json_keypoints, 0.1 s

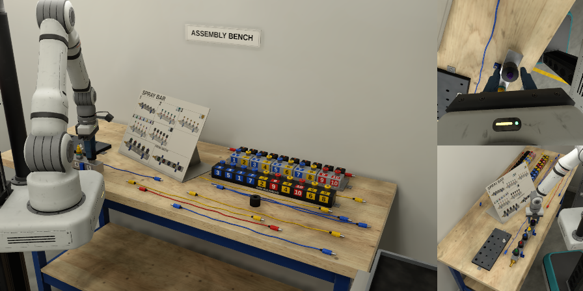R 84 410 91, 1 -1 -100, -11 -99 0, 44. Base. Camera 426 -1151 741, 9 92 -38, 100 -9 1
{"arm": {"points": [83.7, 410.9, 210.6, 87.8, 442.2, 90.5, 80.7, 378.4, 90.8]}, "base": [0.0, 0.0, 0.000]}

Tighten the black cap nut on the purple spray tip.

{"arm": {"points": [84.6, 410.7, 210.4, 70.3, 439.1, 90.3, 98.5, 381.5, 90.5]}, "base": [0.1, 0.0, 0.000]}
